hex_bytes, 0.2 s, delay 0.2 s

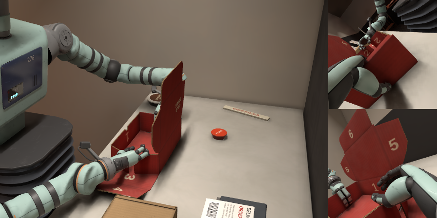R -81 595 946, 24 22 95, 95 -23 -19, 18, tips 15 26 104, 18 56 105, 4 56 105. L -15 648 1156, -7 97 -22, 30 23 92, 6, tips 12 -31 103, 17 -49 104, 4 -49 104. Base. Camera 1467, 0 44 90, 100 0 0

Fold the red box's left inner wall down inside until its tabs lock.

7FE7FB7FF800800800A947FB7F380380080080080080080080480C80E800800800FFF7FF80C802800800800800800800800800800
